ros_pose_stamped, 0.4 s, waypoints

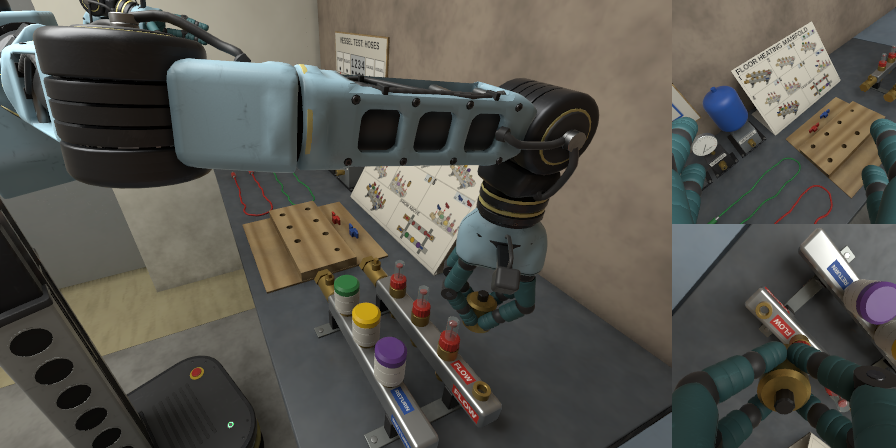R 342 -670 202, 1 2 -100, -46 89 1, 0, tips 20 -6 128, 19 10 130, -19 12 130, -19 -12 130. L 398 154 449, 54 -72 -44, -84 -49 -24, 112, tips 19 66 131, 19 -66 131, -19 -66 131, -19 66 131. Base. Camera 24 -773 514, 56 63 -54, 73 -68 -4
right_pose: {position: {x: 0.3424, y: -0.6697, z: 0.2020}, orientation: {x: -0.234, y: 0.972, z: 0.007, w: 0.006}}
right_gripper: {position: 0.0000}
right_thumb: {thumb_x: 0.0203, thumb_y: -0.0057, thumb_z: 0.1280}
right_index: {index_x: 0.0186, index_y: 0.0096, index_z: 0.1296}
right_middle: {middle_x: -0.0186, middle_y: 0.0118, middle_z: 0.1301}
right_ring: {ring_x: -0.0186, ring_y: -0.0118, ring_z: 0.1304}
left_pose: {position: {x: 0.3979, y: 0.1543, z: 0.4490}, orientation: {x: 0.702, y: -0.475, z: 0.503, w: 0.171}}
left_gripper: {position: 0.1117}
left_thumb: {thumb_x: 0.0186, thumb_y: 0.0661, thumb_z: 0.1310}
left_index: {index_x: 0.0186, index_y: -0.0662, index_z: 0.1310}
left_middle: {middle_x: -0.0186, middle_y: -0.0662, middle_z: 0.1310}
left_ring: {ring_x: -0.0186, ring_y: 0.0661, ring_z: 0.1310}
base: {forward: 0.0000, left: 0.0000, turn_left: 0.000}

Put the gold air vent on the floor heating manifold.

right_pose: {position: {x: 0.3328, y: -0.7018, z: 0.1437}, orientation: {x: -0.292, y: 0.956, z: 0.001, w: 0.004}}
right_thumb: {thumb_x: 0.0182, thumb_y: 0.0082, thumb_z: 0.1205}
right_index: {index_x: 0.0186, index_y: -0.0171, index_z: 0.1132}
right_middle: {middle_x: -0.0186, middle_y: -0.0154, middle_z: 0.1143}
right_ring: {ring_x: -0.0186, ring_y: 0.0171, ring_z: 0.1135}
left_pose: {position: {x: 0.3980, y: 0.1543, z: 0.4489}, orientation: {x: 0.702, y: -0.475, z: 0.503, w: 0.171}}
